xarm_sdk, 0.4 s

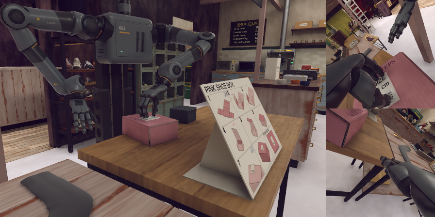R 187 -315 824, 1 0 -100, 96 -28 1, 28, tips 58 103 74, 33 142 97, 6 153 101, -22 144 97. L 388 -110 900, -1 -9 -100, 2 100 -9, 43, tips 17 -17 124, 26 -76 124, 6 -77 124, -15 -77 121. Base. Camera 1129 -696 1119, -72 66 -20, 67 74 1
right.set_servo_cartesian([186.7, -315.3, 823.9, 179.2, 0.0, 73.5])
right.set_gripper_position(247)
right.move_thumb(58.4, 103.2, 73.9)
right.move_index(33.3, 142.4, 96.6)
right.move_middle(5.6, 152.8, 101.4)
right.move_ring(-21.9, 144.3, 96.8)
left.set_servo_cartesian([388.1, -109.6, 900.4, -175.1, -0.3, 178.8])
left.set_gripper_position(384)
left.move_thumb(16.7, -16.7, 123.6)
left.move_index(26.2, -76.4, 124.5)
left.move_middle(5.6, -76.7, 124.4)
left.move_ring(-15.3, -77.4, 120.8)
base.move(0.0, 0.0, 0.0)

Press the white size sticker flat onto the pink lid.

right.set_servo_cartesian([187.8, -315.2, 823.8, 179.3, 0.0, 73.5])
right.set_gripper_position(249)
right.move_thumb(58.2, 103.6, 74.0)
right.move_index(33.5, 142.3, 96.7)
right.move_middle(5.6, 152.5, 101.2)
right.move_ring(-22.0, 143.8, 97.4)
left.set_servo_cartesian([388.1, -107.4, 902.9, -174.4, -0.6, 178.8])
left.set_gripper_position(514)
left.move_thumb(16.7, -5.6, 123.2)
left.move_index(27.2, -85.4, 124.5)
left.move_middle(5.6, -85.7, 124.4)
left.move_ring(-16.3, -85.4, 120.8)
base.move(0.1, 0.0, 0.0)
